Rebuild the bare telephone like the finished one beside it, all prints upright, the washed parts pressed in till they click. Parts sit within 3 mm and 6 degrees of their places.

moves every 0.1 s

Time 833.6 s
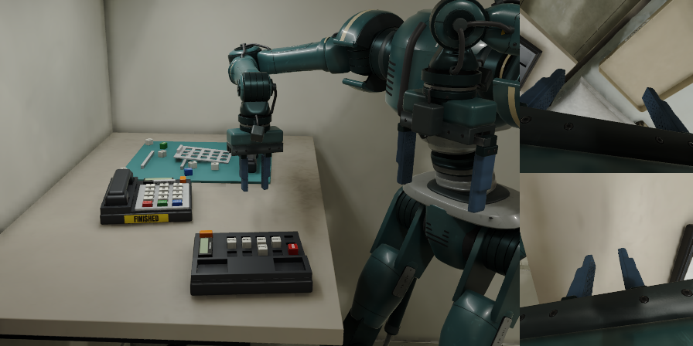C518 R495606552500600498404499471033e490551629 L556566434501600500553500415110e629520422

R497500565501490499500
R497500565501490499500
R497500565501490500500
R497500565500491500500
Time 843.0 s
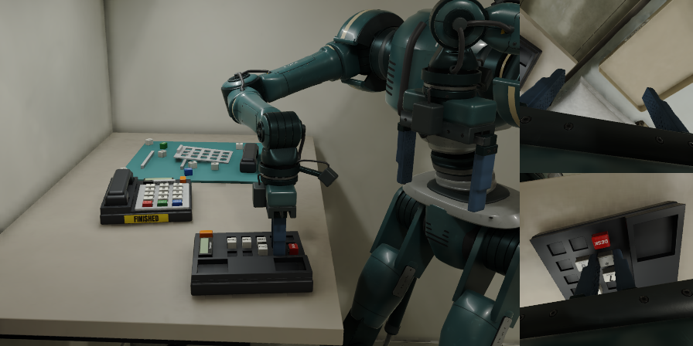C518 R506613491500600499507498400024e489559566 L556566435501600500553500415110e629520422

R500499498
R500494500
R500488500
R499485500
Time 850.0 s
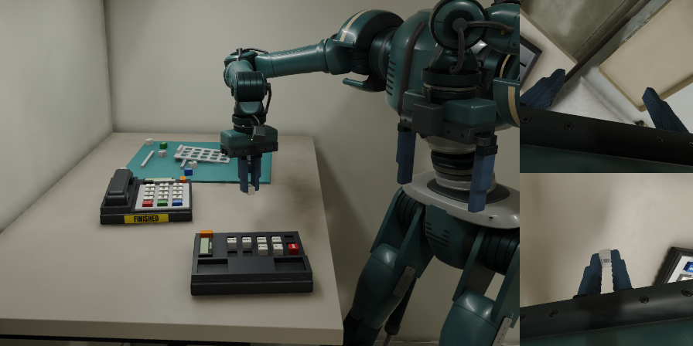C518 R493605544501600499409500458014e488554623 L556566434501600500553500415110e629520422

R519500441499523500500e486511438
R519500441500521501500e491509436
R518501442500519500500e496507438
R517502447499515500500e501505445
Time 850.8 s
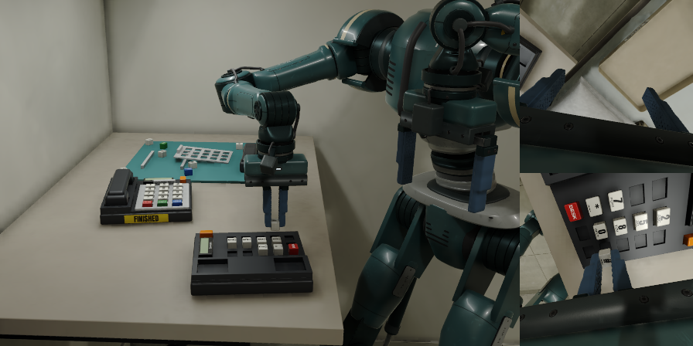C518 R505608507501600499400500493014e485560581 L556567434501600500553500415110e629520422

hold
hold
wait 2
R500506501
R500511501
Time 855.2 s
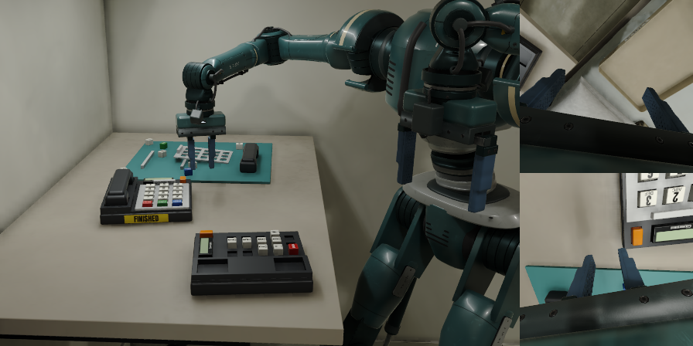C518 R461607594500600498403500477033e508542653 L556566434501600500553500415110e629520422

R474505552501497500500
R478509544
R484512531
R491513518
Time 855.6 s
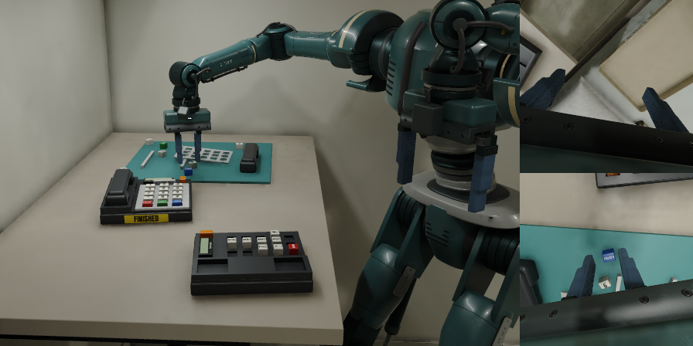C518 R452610613501600499403500475033e511540657 L556566434501600500553500415110e629520422

R496509508
hold
hold
hold
R501507499
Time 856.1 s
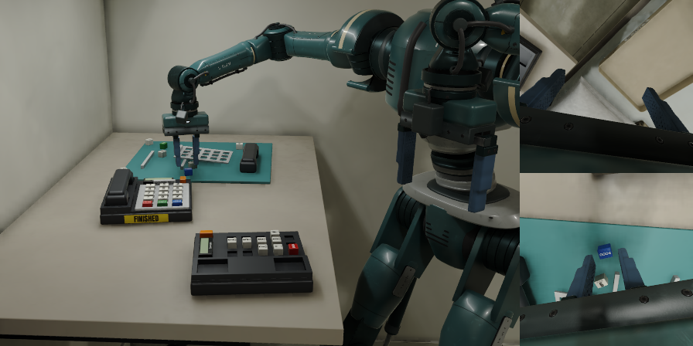C518 R451613615500600499403500475033e511540657 L556566434501600500553500415110e629520422

R502514499
R502514500
R500509500
hold
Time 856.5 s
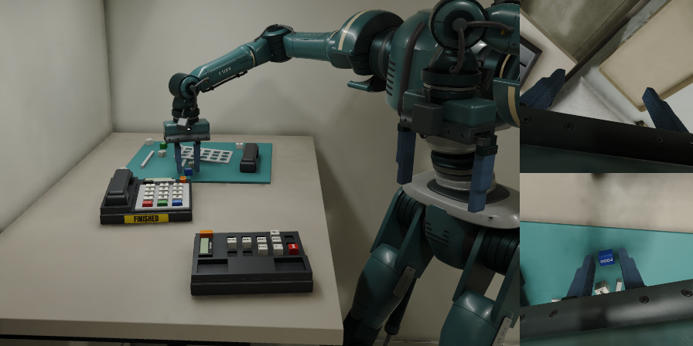C518 R451618615500600499403500475033e511541656 L556566434501600500553500415110e629520422

R500501500
hold
R500500500500500500466
R500500500
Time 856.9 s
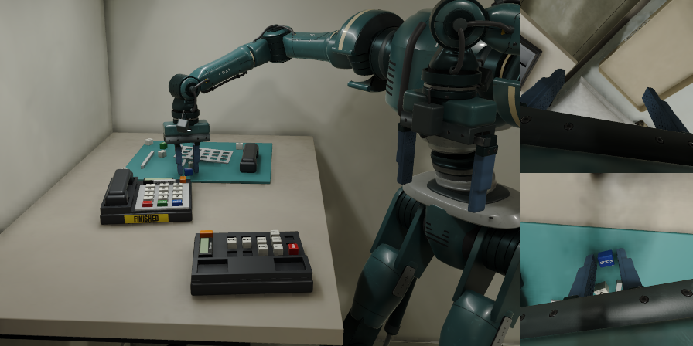C518 R451618615500600499403500475026e511541656 L556566434501600500553500415110e629520422

hold
hold
hold
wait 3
R500488500
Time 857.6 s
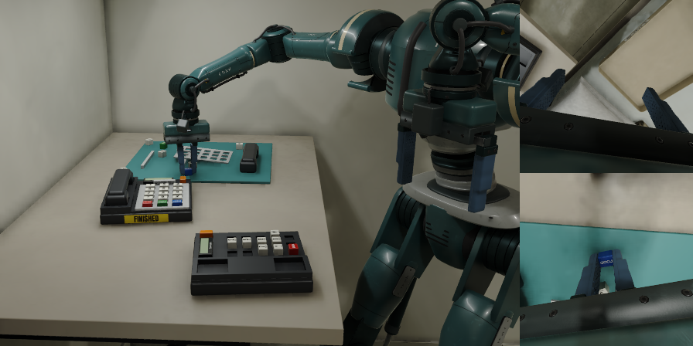C518 R451618615500600499403500475018e511541656 L556566434501600500553500415110e629520422

R501476498
R507471487500496501500
R514475474500491500500
R522483461500487500500
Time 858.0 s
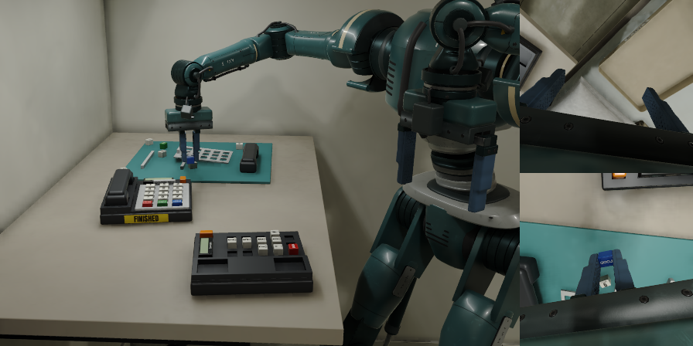C518 R454608610500600499405500469018e512540657 L556566434501600500553500415110e629520422

R527490452499485500500
R530497447499482500500
R530499447500480499500e480508483
R530500447500478499500
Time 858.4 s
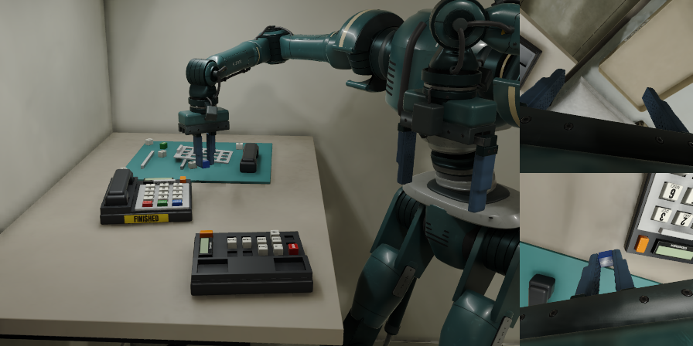C518 R466605588500600499416499446018e506543652 L556566434501600500553500415110e629520422

R530500447500477500500
R531501447499476500500
R530500447499476500500
R530500446499476500500
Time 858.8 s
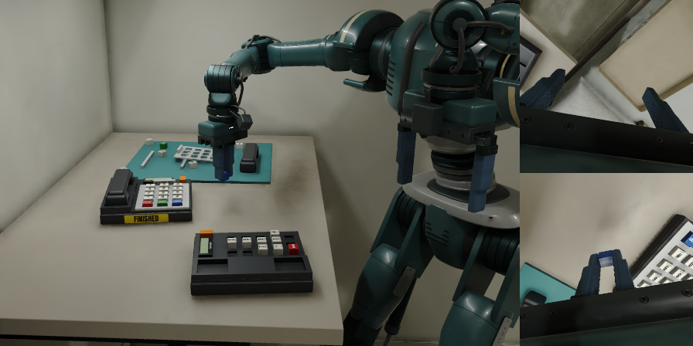C518 R477605569500600499436499424018e496548640 L556566434501600500553500415110e629520422

R530500447500476500500
R530500448500477500500
R530500447500477500500e480509446
R530500447500478500500
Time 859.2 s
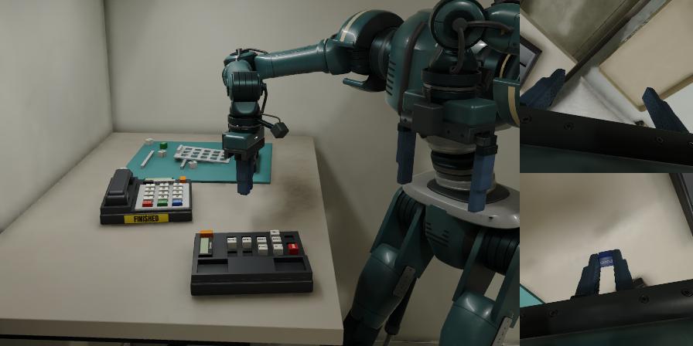C518 R491605544500600499469499405018e486554619 L556566434501600500553500415110e629520422

R529500447499479500500
R530501447499481500500
R529501448499484500500
R527502452500487500500
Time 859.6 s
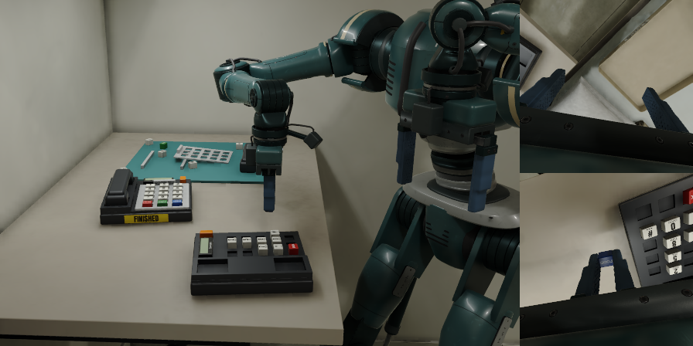C518 R504605521500600499497499400018e483557594 L556566434501600500553500415110e629520422

R523504460500490500500
R517507471499494500500
R510508482
R505506492
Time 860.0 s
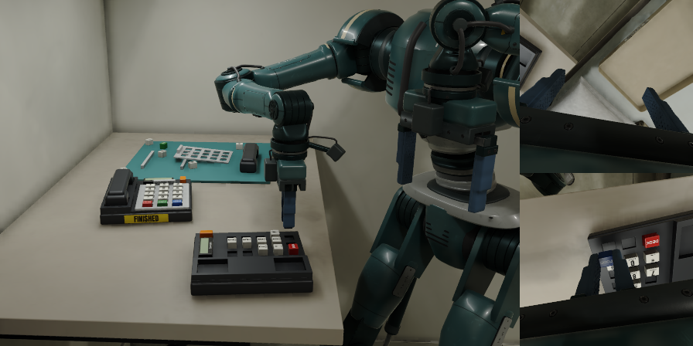C518 R511608508500600499506499400018e485559579 L556566434501600500553500415110e629520422

R501502497500500500500
hold
R500500500
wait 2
R500500501
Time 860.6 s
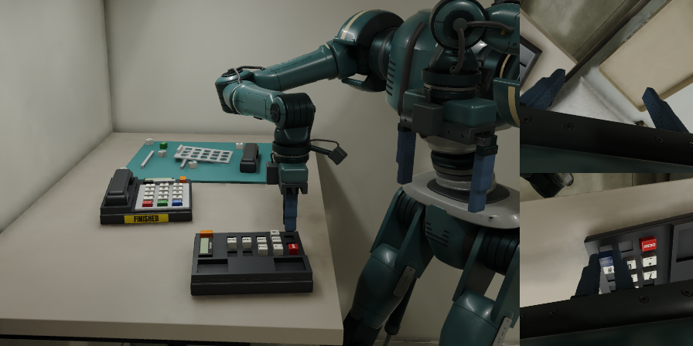C518 R511608507500600499506499400018e485559578 L556566434501600500553500415110e629520422

hold
hold
hold
R500506500
R501511500
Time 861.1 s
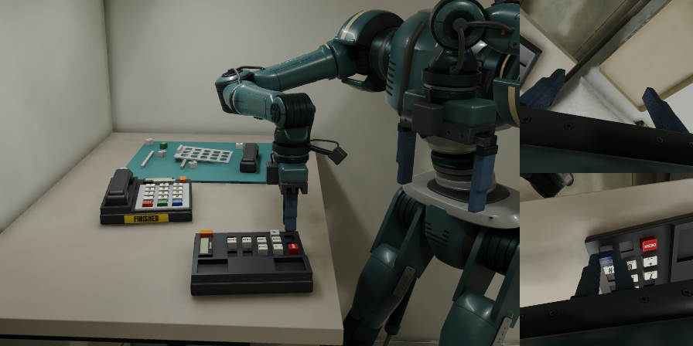C518 R511609508500600499506499400018e485559579 L556566434501600500553500415110e629520422

R501511501
R500509500
R500511500
R500513500
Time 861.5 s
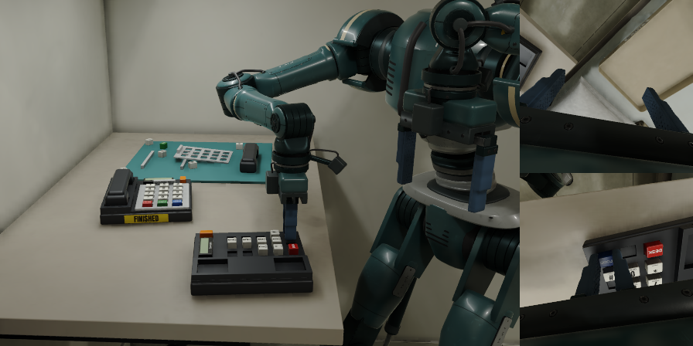C518 R511613508500600499506499400018e486561579 L556566434501600500553500415110e629520422

R500511500
R501512501
R501513501
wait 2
R501506501
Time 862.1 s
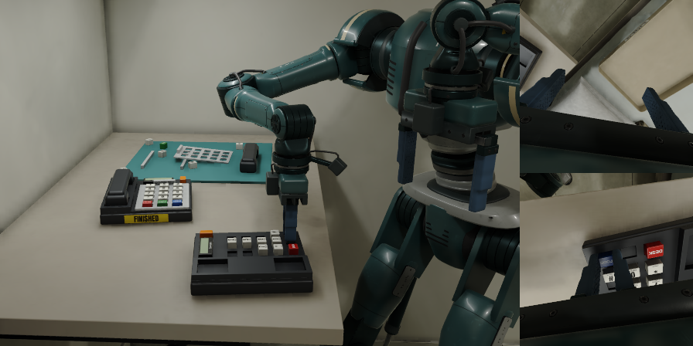C518 R511614507500600499506499400018e486561579 L556566435501600500553500415110e629520422

R501500501
R501499501
hold
hold
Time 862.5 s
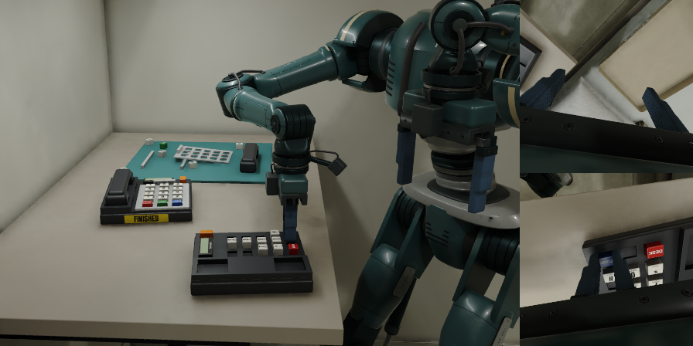C518 R511614507500600499506499400018e486561579 L556567434501600500553500415110e629520422

hold
R501499500500500500510
R501499500500500500505
hold
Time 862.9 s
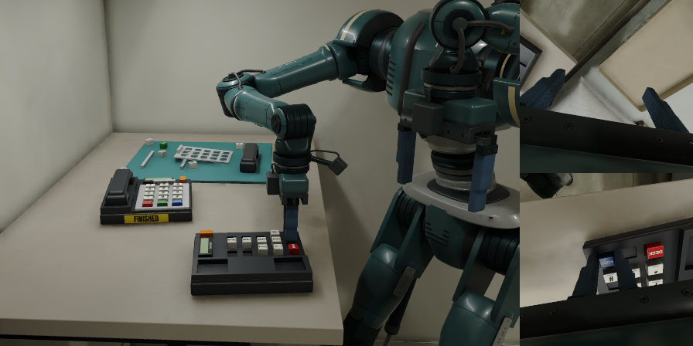C518 R512613508500600499506499400023e486561579 L556566434501600500553500415110e629520422

hold
R499498500
R499489500
R499481503500500500510
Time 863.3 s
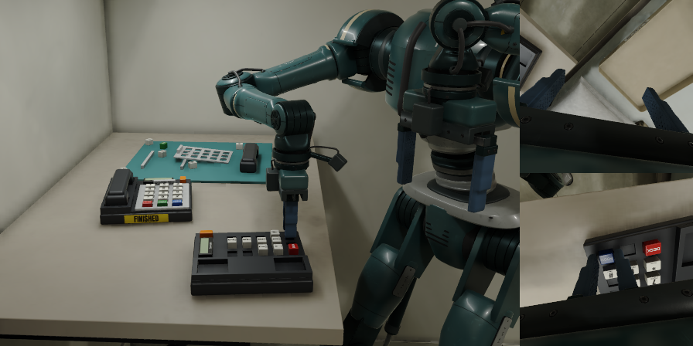C518 R511612508500600499506499400023e486560579 L556566434501600500553500415110e629520422

R495483519500504500500
R489491537500507500500
R485497552500511500500
R484499559500514499500
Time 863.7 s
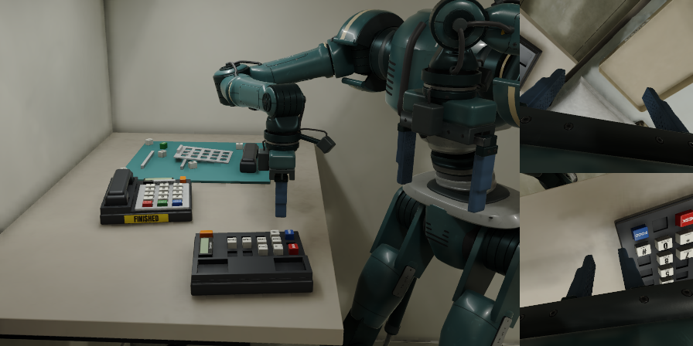C518 R508607521499600498497498400033e483558593 L556566434501600500553500415110e629520422

R484500562501516499500
R484500563501517499500
R484500562500518500500
R485500562500520500500
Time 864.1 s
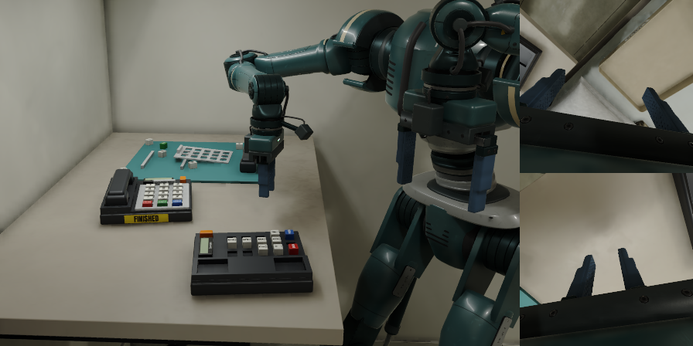C518 R500607550500600498470498405033e488555622 L556566434501600500553500415110e629520422

R485500563501521500500
R486500563501522500500
R487500563501523499500
R487500563501523499500
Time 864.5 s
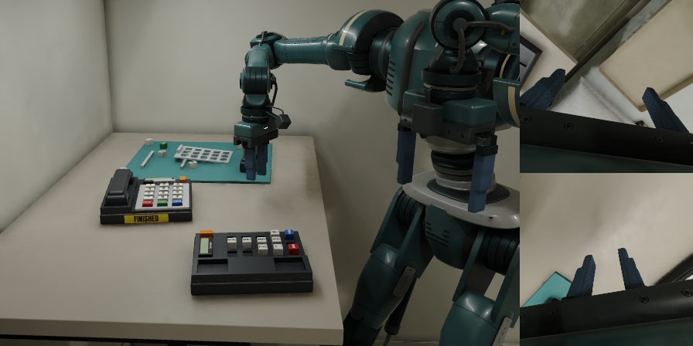C518 R495607577500600499441499419033e503545649 L556566434501600500553500415110e629520422

R487500564501523500500
R488500563500523500500
R489500564500523500500
R489500564501523500500e550475522
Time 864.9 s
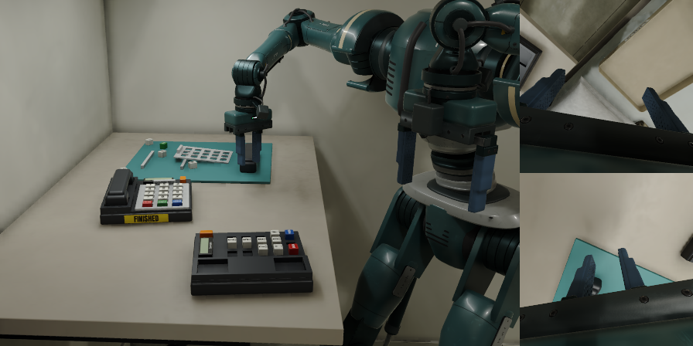C518 R490607604500600499418499443033e525532665 L556566434501600500553500415110e629520422

R490500564501522500500
R490500563500521500500
R491500564500521500500
R491500564501520500500e528489504
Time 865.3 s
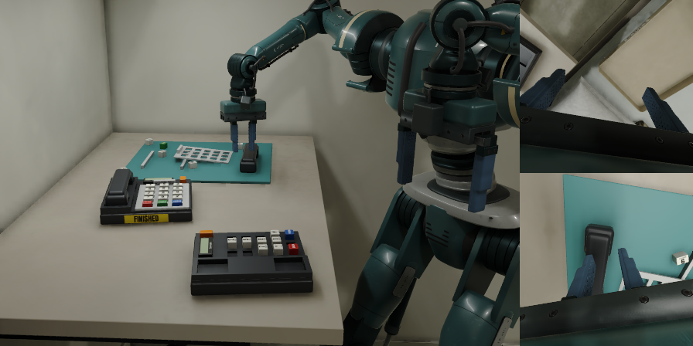C518 R486607630500600498404499471033e543523669 L556566434501600500553500415110e629520422

R492500564501518500500e523495503
R493500564500517500500e518497502
R494501564500515500500e513498501
R494502563501513500500e507501501
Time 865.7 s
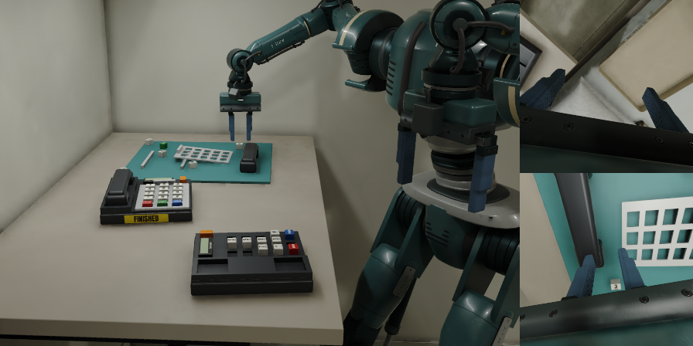C518 R484607654500600498400500492033e551521670 L556567434501600500553500415110e629520422

R495505556501509500500
R496509548501506500500
R498514533
R499514519
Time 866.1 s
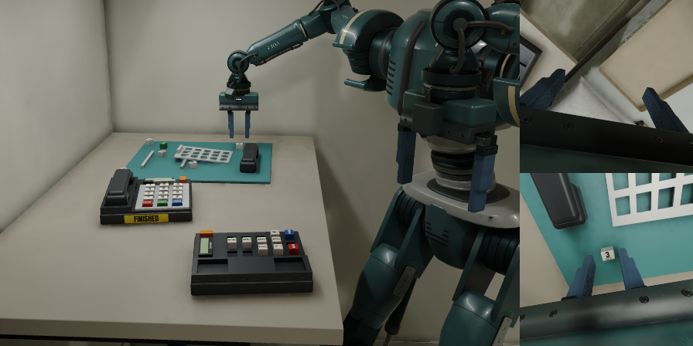C518 R482611675500600499400500502033e550523671 L556566434501600500553500415110e629520422

R499509508500500500500
hold
hold
hold
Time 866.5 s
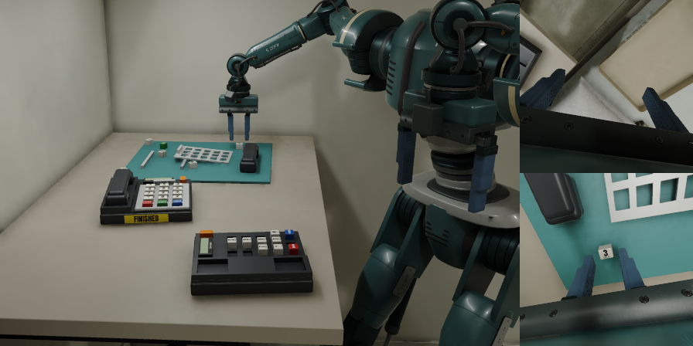C518 R482613676500600499400500502033e549524671 L556566434501600500553500415110e629520422

hold
R501508500500501500500
R501515500500502500500
R500514500
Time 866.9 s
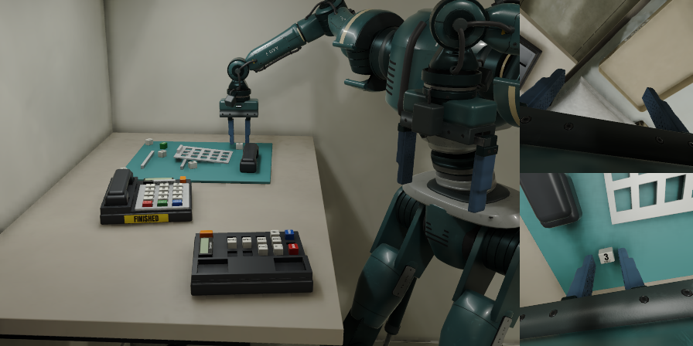C518 R482617676500600499400500504033e548525671 L556566434501600500553500415110e629520422

R500508500
hold
hold
R500500500500500500466
hold
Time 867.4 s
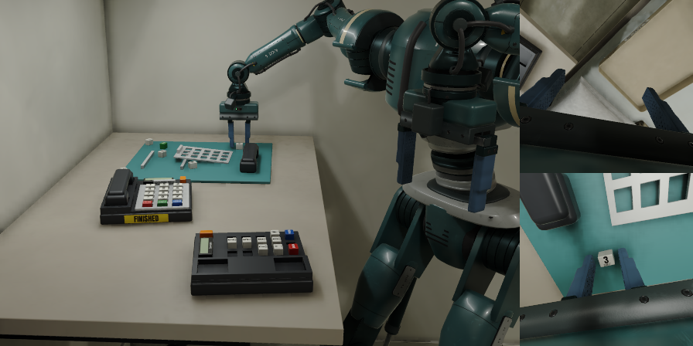C518 R482618676500600499400500504033e547525670 L556566434501600500553500415110e629520422

hold
hold
hold
hold
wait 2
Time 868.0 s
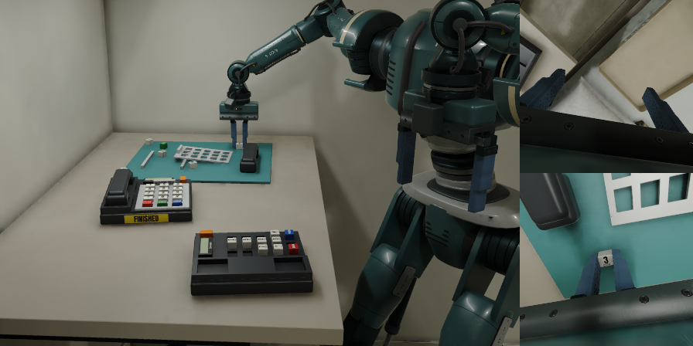C518 R482618676500600499400500504018e547525670 L556566434501600500553500415110e629520422

R500488500
R500476497e510494500
R500470485500503500500e512493500
R500473470500507500500e510493500
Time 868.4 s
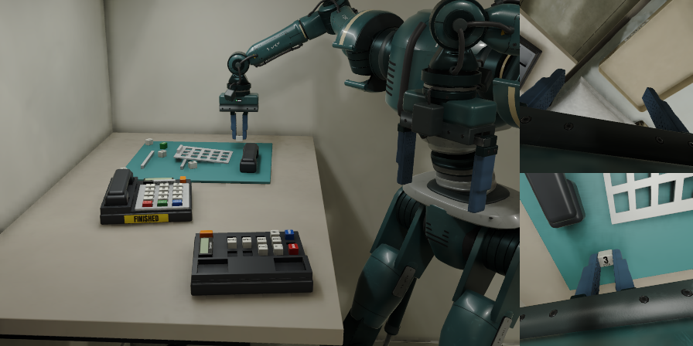C518 R482610674500600499400500505018e551523670 L556567434501600500553500415110e629520422

R500481453500510500500
R501491442500512500500
R502497436500514499500
R501499435500515499500e482503498
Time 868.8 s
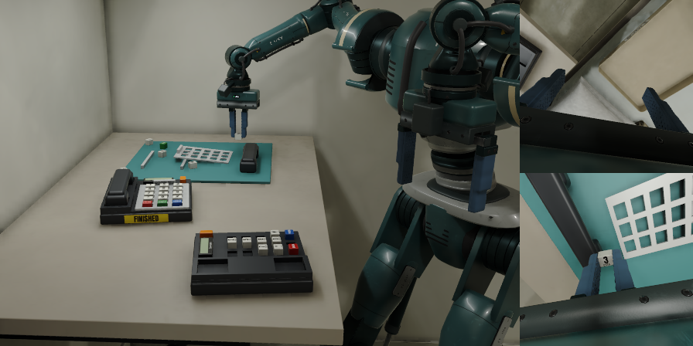C518 R483605651500600499402500522018e549520670 L556567434501600500553500415110e629520422

R501500435500517500500e478509498
R501501435500518500500
R501500436500519500500
R501500435500520500500
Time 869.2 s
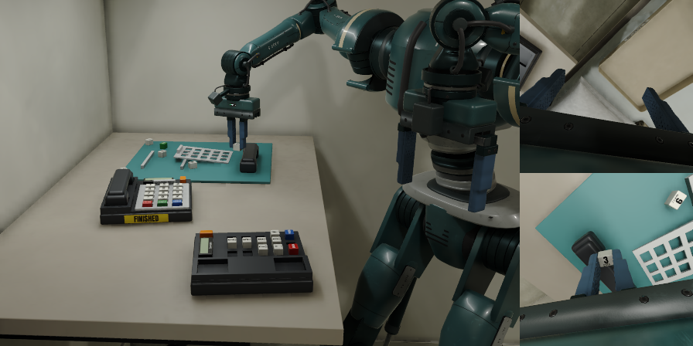C518 R483605624500600500411500545018e538524668 L556566434501600500553500415110e629520422

R501500436500520500500
R502501436499521500500
R502501436499521500500
R501500436500521500500
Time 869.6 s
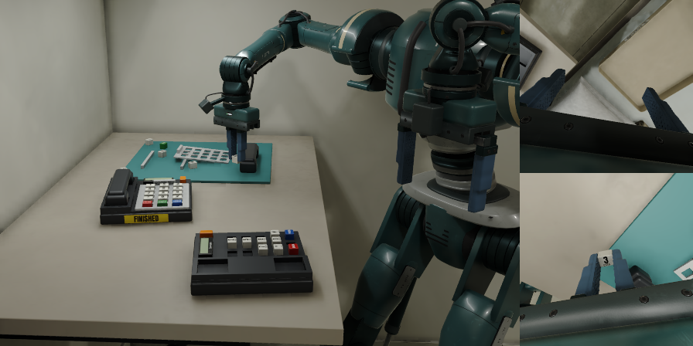C518 R483605597500600499428501569018e520534662 L556566434501600500553500415110e629520422

R500500435500521500500
R501500435500521500500
R501500435500520500500e455528448
R501500435500519501500
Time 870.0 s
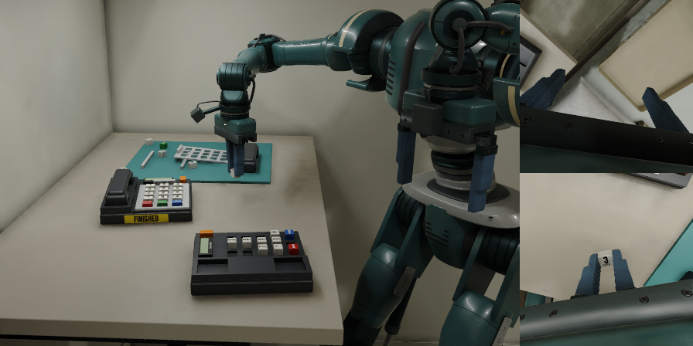C518 R484605570501600499451501587018e499548644 L556566434501600500553500415110e629520422

R501500435500519501500
R501501435500518500500
R501500435500516500500
R502500435499515500500
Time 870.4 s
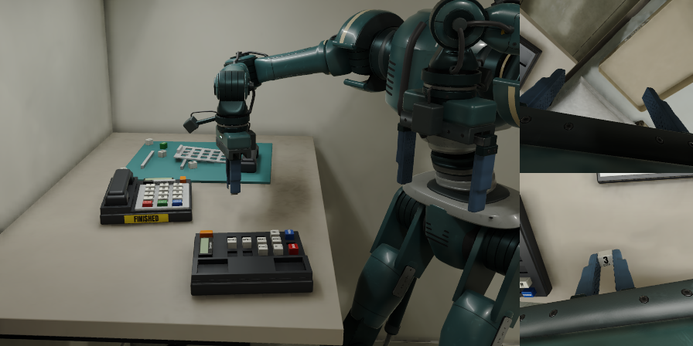C518 R484605546500600500472501596018e487556618 L556566434501600500553500415110e629520422

R502501435499514501500
R501501437499512501500
R501503442500508500500
R501505450500505500500
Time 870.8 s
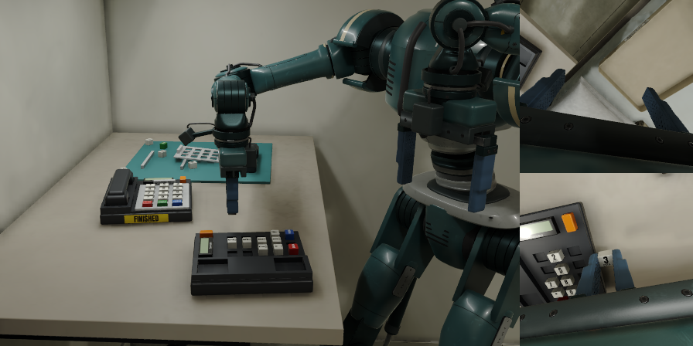C518 R484605517500600500491500600018e484560592 L556566434501600500553500415110e629520422

R501508464
R500510478499501501500
R499507490
hold
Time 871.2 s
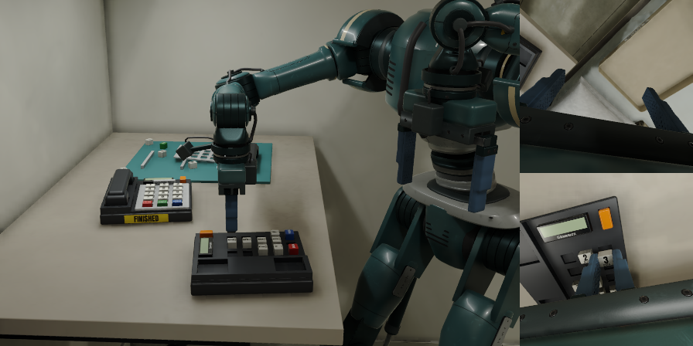C518 R484608506500600500494500600018e485561581 L556566434501600500553500415110e629520422

hold
hold
R501505500
R502510500
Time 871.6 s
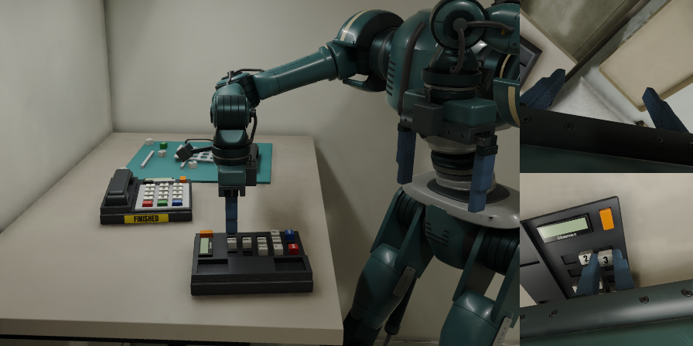C518 R484610506500600499494501600018e485561581 L556566434501600500553500415110e629520422

R501512501
R500510501
R500511500
R500512500
